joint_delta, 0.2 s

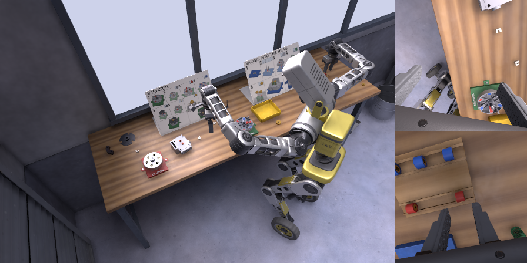R joints 90 113 -90 79 -90 90 -4, 174 -684 65, 0 0 -100, -50 -86 0, 33. L joints 132 46 -113 77 -64 104 -114, 471 307 286, 0 0 -100, 61 -80 0, 110. Torso joints 342. Base. Camera -127 1060 1371, 44 -47 -77, -80 -59 -9

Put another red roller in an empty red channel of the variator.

R498501485501504483500500 B500500500
